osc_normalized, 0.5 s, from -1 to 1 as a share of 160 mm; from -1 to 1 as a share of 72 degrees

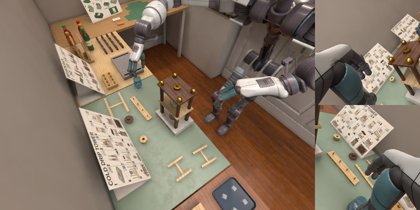R 741 -397 183, 6 4 -100, 92 39 7, 84, tips 21 6 154, 34 110 155, 9 110 155. L 681 199 397, 29 -19 -94, -77 54 -35, 47, tips 21 -25 153, 33 -92 155, 9 -92 154. Base. Camera 1063 317 861, -31 -49 -82, -81 58 -4

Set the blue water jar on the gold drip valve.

[0.059, -0.139, -0.245, -0.024, 0.037, -0.027, -0.41, 0.000, 0.000, 0.000, 0.000, 0.000, 0.000, 0.000, 0.000, 0.000, 0.000, 0.000, 0.000, 0.000, 0.000, 0.000, 0.21, 0.000, 0.000, 0.000, 0.000, 0.000, 0.000, 0.000, 0.000, 0.000, 0.000, 0.000, 0.000]
